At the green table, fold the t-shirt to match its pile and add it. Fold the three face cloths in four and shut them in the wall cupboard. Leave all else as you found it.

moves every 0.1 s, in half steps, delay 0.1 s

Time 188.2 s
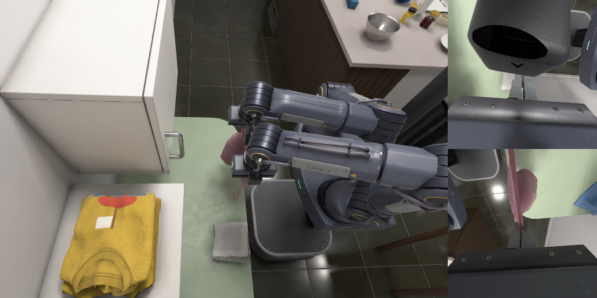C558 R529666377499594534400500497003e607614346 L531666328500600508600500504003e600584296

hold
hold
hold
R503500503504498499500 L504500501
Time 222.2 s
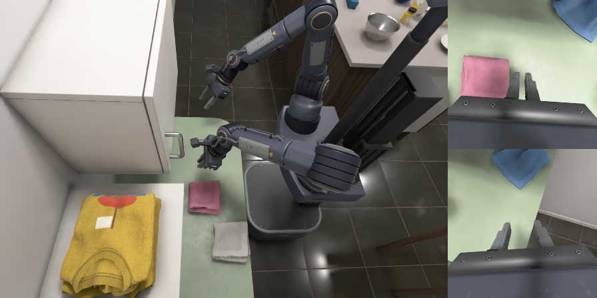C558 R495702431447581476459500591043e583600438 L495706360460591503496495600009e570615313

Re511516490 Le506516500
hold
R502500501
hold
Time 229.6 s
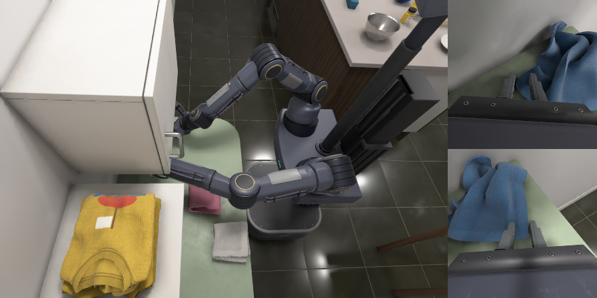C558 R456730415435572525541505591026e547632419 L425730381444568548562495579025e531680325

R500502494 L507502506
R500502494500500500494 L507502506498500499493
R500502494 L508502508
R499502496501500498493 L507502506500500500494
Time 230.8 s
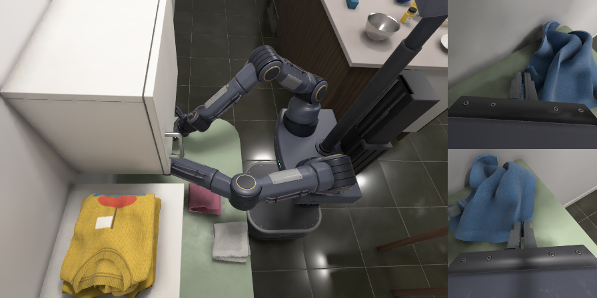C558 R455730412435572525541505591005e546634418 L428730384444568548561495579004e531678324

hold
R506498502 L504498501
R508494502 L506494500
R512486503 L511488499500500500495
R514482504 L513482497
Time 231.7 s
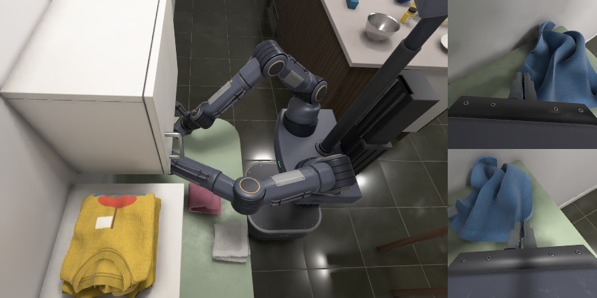C558 R460726413437573524540504592005e551627421 L433726383443568546560495580003e535670317

R543492503500496492500 L548490490498490501500
R543492503500496492500 L546492491498490501500
R543492503500496492500 L546492491498492501500
R543492503500496492500 L546490491498492501500
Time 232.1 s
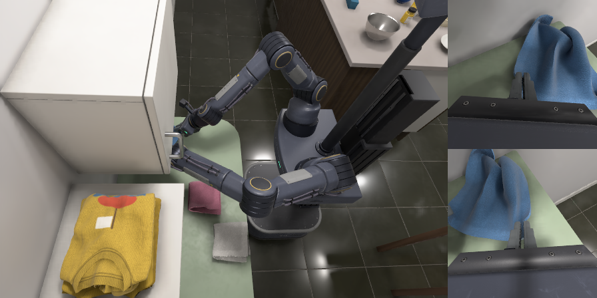C558 R469724413440577522537502593005e555622424 L443724380439568541554498584003e540657313

R543490503500496492500 L548490490498490501500e524432510
R541490502498498491500 L548490492498490501500e524434521
R540488504496502491500 L548490492499486498500
R538486506494506490500 L550486492502482492500
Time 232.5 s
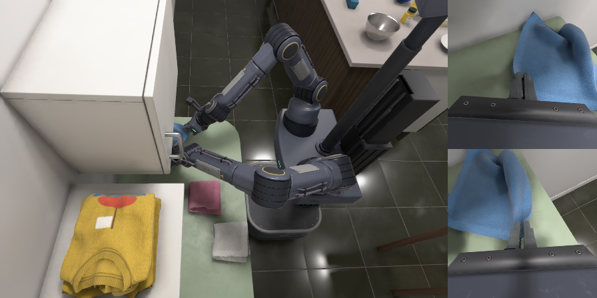C558 R478722413445581520535501594005e559617429 L453722378436568535548500588003e546640318

R535486507491510487500 L551484495504480491500
R536484505489512487500 L553484493504478491500
R535484507488512489500 L553482493505476489500
R536484505490512489500 L553482493507476489500
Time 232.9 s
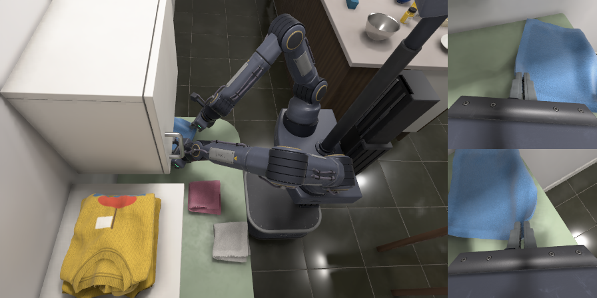C558 R486719414453587518542504591005e562614436 L464719376435571527533494594003e553627325

R534484505491514487500 L553484493507478489500e530468506
R533482507490514489500 L553484495505478489500e527474499
R533482507488512489500 L553486495504478491500e529476499
R535482507488512489500 L553484495504478491500e531474502
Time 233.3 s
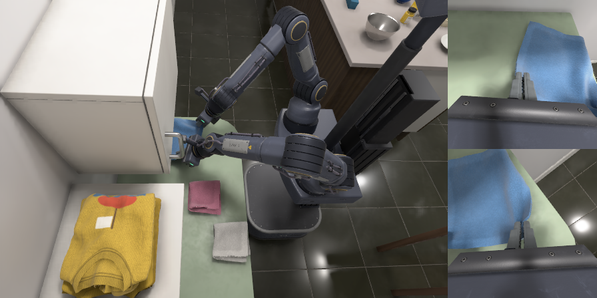C558 R493715415462591515551507586005e565611443 L475715374437575520516488598002e561620326

R534484505488514489500 L553484493507478489500
R534484505491514487500 L551484495507478489500
R524488502494508492500 L536488495504484493500
R514492502495504495500 L523492498501492496500
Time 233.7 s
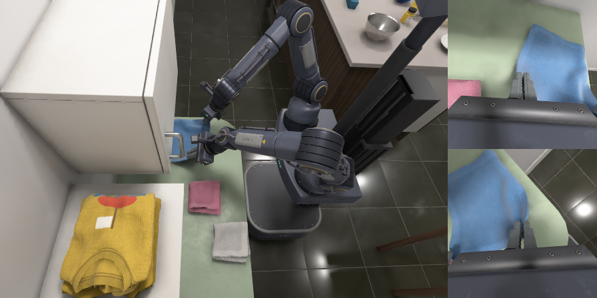C558 R500712416472595511560508580005e568609447 L486712373440579513499483599002e567615326

R508496502 L511496499501496498500
R504498501500502500500 L504500501
R502498501
hold
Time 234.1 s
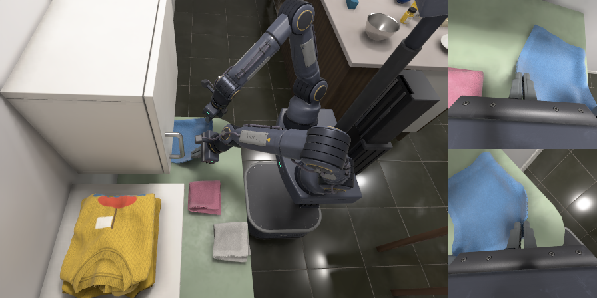C558 R501711417473596510561509579005e568609448 L488711373441580512496483598002e568615326

hold
R508498500497504497500 L508496500501494498500
R514498502493508494500 L517496498502488494500
R520496503490512491500 L525494498504480491500
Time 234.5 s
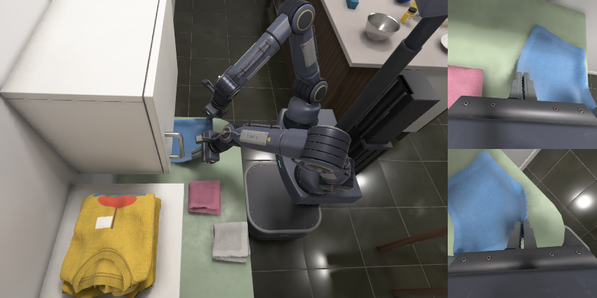C558 R502711417476597509564509577005e569609449 L489711373442581510492482598002e568614326

R524494502487516488500 L532494498505474489500
R526494503487516486500 L535494499505472489500
R528494503487516486500 L538494497505472489500
R526492503487518488500 L536494497505472487500
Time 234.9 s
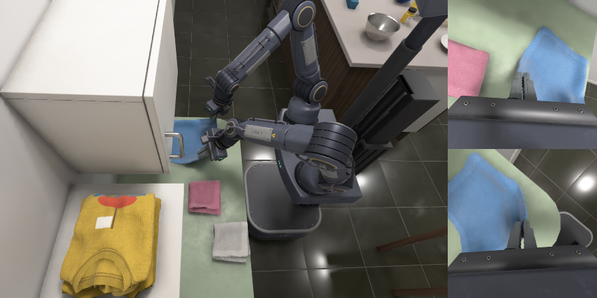C558 R508710417485599502573510568005e570609453 L496710372447585502471480594002e571612327

R528494503487518486500 L535492499505472487500
R528494503487516486500 L535494499505474489500
R526494503485518486500 L538494497505472489500
R526494503485518488500 L538494497505472487500
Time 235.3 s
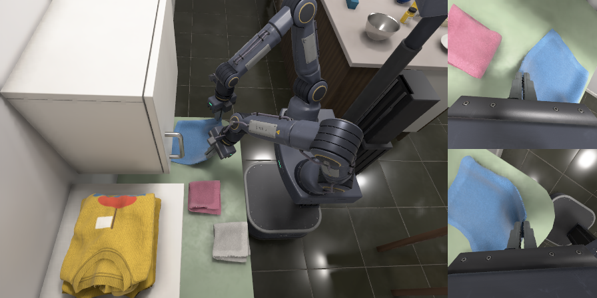C558 R513709418495600493582508556005e572608457 L504709372456589496451480585002e574610328

R527492501487516488500 L535494499505472487500
R527492501487516488500 L533494498505472487500
R526494503487516488500 L535494499505472487500
R524496502486516490500 L535496499507474487500
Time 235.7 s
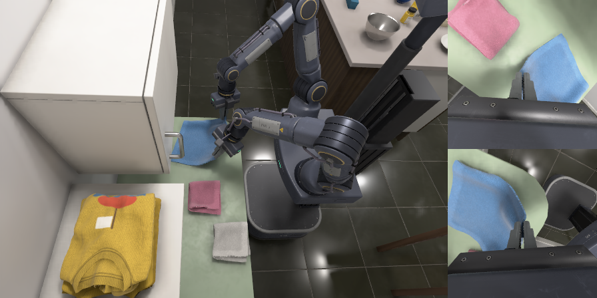C558 R519708418502598482589506545005e575608461 L511708371466594491432482571002e576609329

R522498502486514492500 L533498498512474487500
R523498500487512495500 L532498498514476487500
R523496500487512495500 L530498497514476487500
R522496502485512494500 L532498498514476487500
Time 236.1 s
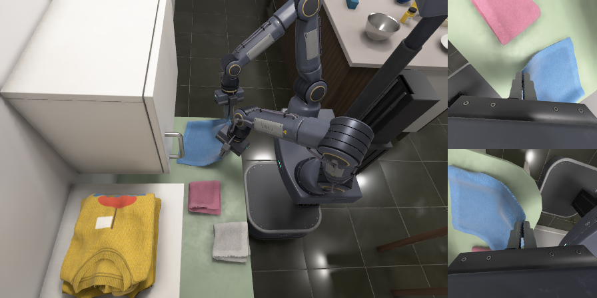C558 R523707418505596472594505535005e578607465 L518707371477597495418484555002e578609327

R520498501485514494500 L532498498514476487500
R522498502487514495500 L531496500514476487500
R523498500487512495500 L531496500514476487500
R522498502485512494500 L532498498514474487500
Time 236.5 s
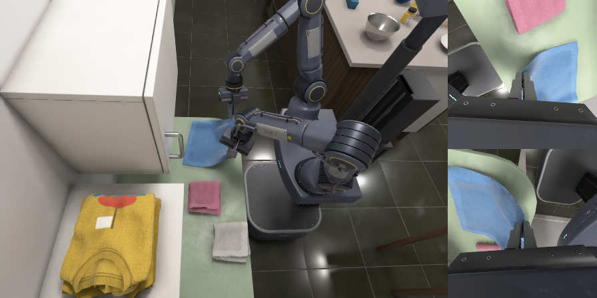C558 R528707419506592461597504525005e582607469 L524707371487599502408487538002e581608324

R520496501485514494500 L532498498514474487500
R520496501487514495500 L531498500514476487500
R522498502487512495500 L531498500514476487500
R522496502487512495500 L529496499514476487500
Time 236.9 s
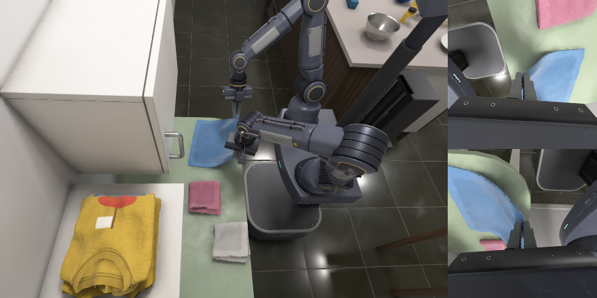C558 R532707419505587451599502514005e585606471 L531707371495599510402493519002e585607322

R520496501487512495500 L529496501512478487500
R515498500489510495500 L523498500509482490500
R510498501 L513498499505488495500
R504498499498502499500 L506498500
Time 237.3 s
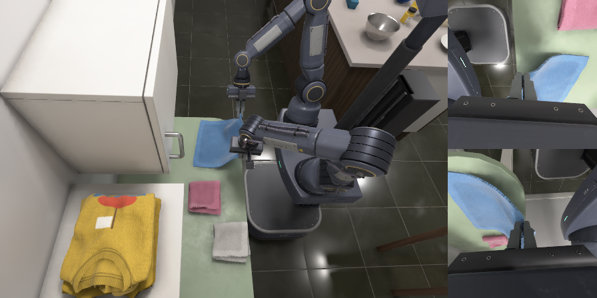C558 R535706419504583445600500508005e588606473 L535706371501599517400500505002e587607320

hold
R502500501
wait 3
R502500499 L501500498
hold
L502500499
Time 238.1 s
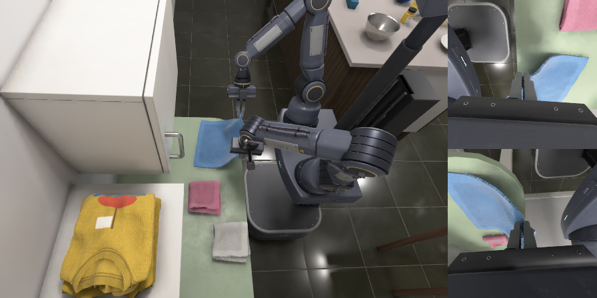C558 R535706419504583444600500507005e588606473 L535706371501599517400500505002e587607320

R502498499
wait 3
R506500502 L509500498
R510500501499502502500 L517500498501498502500
R516500500499502504500 L525500498501494504500
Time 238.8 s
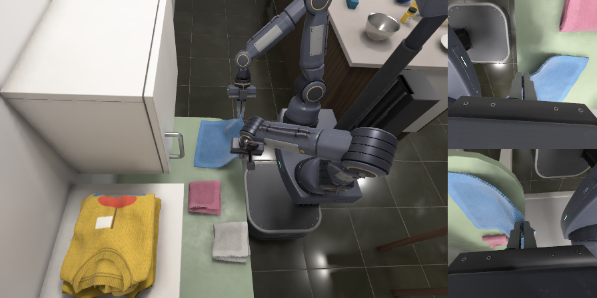C558 R536707419504583444600500507005e589606473 L536707370501599517400500505002e589606320

R518502501501502504500 L534502496501494504500
R520502503501502504500 L536502497499494504500
R520502503498502506500 L534502496499494504500
R520502501498502506500 L536502497501494504500
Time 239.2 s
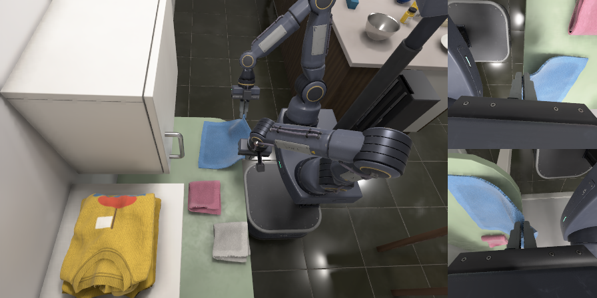C558 R539707419500583444600503506005e593605474 L543707370496598517400496501002e596605319

R520502501501502504500 L534502496501494504500
R514500502501502502500 L525500498499496504500
R508500500499502502500 L515500500499496502500
hold
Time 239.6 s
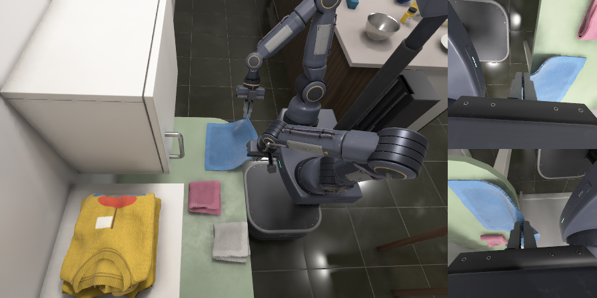C558 R543708420497583444600506504005e597605474 L549708369493598517400493497002e602604318

L504500499
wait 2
R502498501
hold
R500498500 L498498499
